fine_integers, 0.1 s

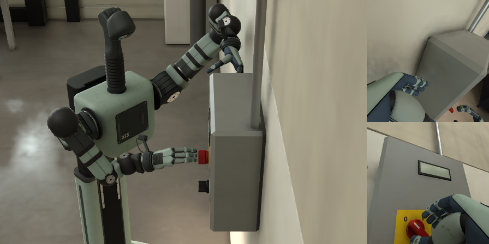R 493 -64 1258, 45 87 -20, 70 -21 68, 32, tips 12 18 104, 18 62 105, 3 62 105, -10 62 102. L 453 114 1434, 3 -89 -46, -93 -19 30, 81, tips 13 10 103, 18 -89 104, 3 -89 105, -11 -90 102. Camera 1573 -1109 2381, -61 57 -56, 69 72 -1
49328,-6401,125769,-13667,-18285,-18448,3182,1230,1750,10421,1766,6171,10525,339,6213,10482,-1042,6222,10229,45285,11411,143392,17702,-11972,7721,8060,1259,1027,10332,1775,-8897,10428,336,-8946,10527,-1057,-9014,10208

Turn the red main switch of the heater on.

50515,-5129,125678,-13677,-18294,-18455,2388,1230,2149,10421,1766,5674,10525,339,5814,10482,-1042,5708,10229,45289,11438,143400,17696,-11980,7734,8060,1259,1027,10332,1775,-8897,10428,336,-8946,10527,-1057,-9014,10208
